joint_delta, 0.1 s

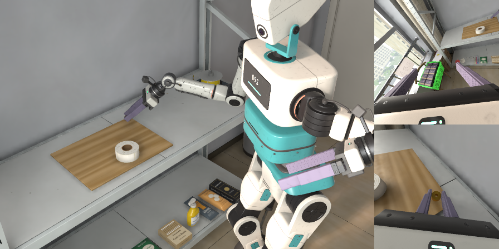R joints -5 26 30 94 -140 55 -18, 498 -555 799, 74 -13 -66, -18 -98 0, 31. L joints 95 137 -59 116 -40 74 -63, 274 472 1226, 79 -35 -50, -57 -73 -39, 128. Torso joints 376. Base. Camera 727 1168 1904, -24 -80 -56, -96 29 0

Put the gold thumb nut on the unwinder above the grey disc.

R448499558581491543550470 B500500500
